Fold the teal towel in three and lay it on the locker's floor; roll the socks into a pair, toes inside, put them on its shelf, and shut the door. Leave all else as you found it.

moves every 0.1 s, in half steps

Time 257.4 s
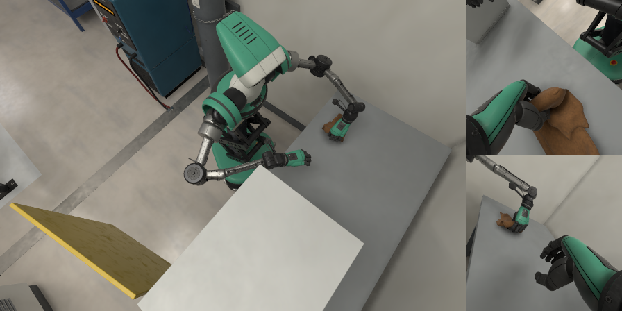C567 R569764358541591510588458522031t515524624i521570625m504570625r487570622l472572609e446739330 L630795412520596521564471571004t517458620i521438624m504439624r487440622l472438609e609748494

Lt504470482i499523491m501510496r500503500l500502500
L500502500t504469482i499524490m500511496r500503500l500502500
Lt504469481r500503500l500502500
Li499525490m500511496l500502500
Lt504468481i500525490
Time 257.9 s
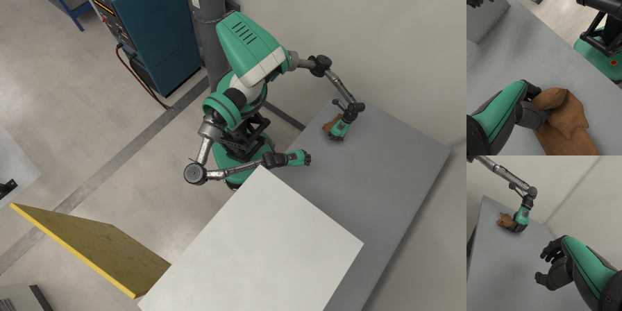C567 R569764358541591510588458522031t515524624i521570625m504570625r487570622l472572609e446739330 L630795412520596521565471571003t518458621i525440625m503440625r487443622l472442609e609748494

Lm501512496r500502499
Lt503466480m501512495r500503499l500502500
L500504502i498526489m501512495
hold
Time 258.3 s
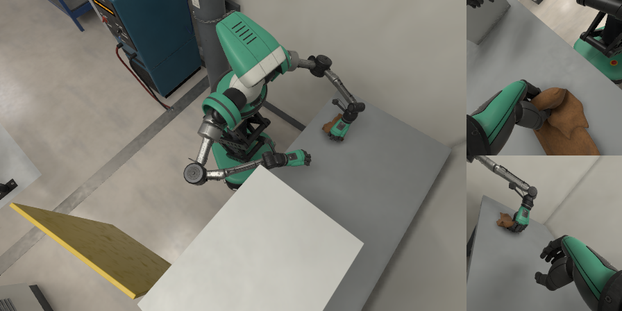C567 R569764358541591510588458522031t515524624i521570625m504570625r487570622l472572609e446739330 L629795412520596521565471571003t517458621i522439625m504440625r487445622l472444609e609748494

hold
Lt503465479m501513494r501502500l500501500
Lt503465479
hold
Li496526488
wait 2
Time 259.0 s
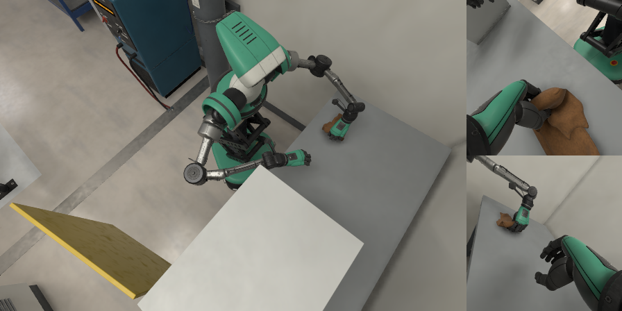C567 R569764358541591510588458522031t515524624i521570625m504570625r487570622l472572609e446739330 L629795412520596521565472571003t517458621i520439626m504441625r488446622l472445609e609748494

Li499527488
hold
hold
hold
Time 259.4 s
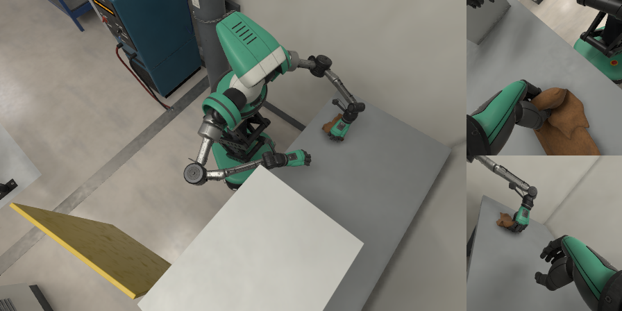C567 R569764358541591510588458522031t515524624i521570625m504570625r487570622l472572609e446739330 L629795411520596521565472571003t518458622i523439626m504441625r488446622l472445609e609748494

Lr500502500
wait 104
L500502504498500504500
L502498504493498509500
L504494504483498515500
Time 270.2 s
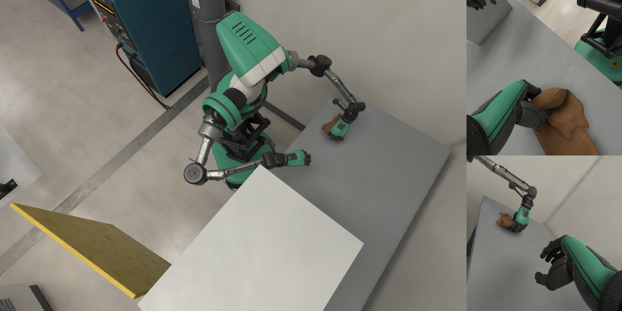C567 R569764358541591510588458522031t515524624i521570625m504570625r487570622l472572609e446739330 L629795412517597519565475572003t518458621i523439626m504441625r488446622l472445609e609749495

L506488504478496520500m501513494l500501500
L506484505472496524500
L506482505470496526500t503465479
L508484505470498526500
